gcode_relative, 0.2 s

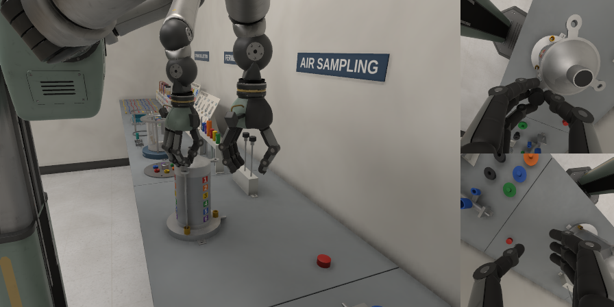R 412 -261 296, 1 0 -100, -70 71 -1, 42, tips 0 -31 145, 23 29 147, 0 29 147, -23 28 146. L 311 -61 250, 0 1 -100, 92 39 0, 20, tips 0 19 144, 23 -5 142, 0 -19 147, -23 -5 142. Base. Camera 151 -817 527, 34 88 -32, 93 -36 2

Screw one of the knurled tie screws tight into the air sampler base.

T1 G91 G1 X0.2 Y-0.4 Z-0.1 A0.0 B0.0 C0.0 S42.3
T2 G91 G1 X0.0 Y-0.5 Z-0.1 A-0.4 B0.4 C-23.3 S5.6
T2 M100 (thumb) 0.0 2.0 1.0
T2 M100 (index) 0.0 -1.6 1.0
T2 M100 (middle) 0.0 -1.2 1.1
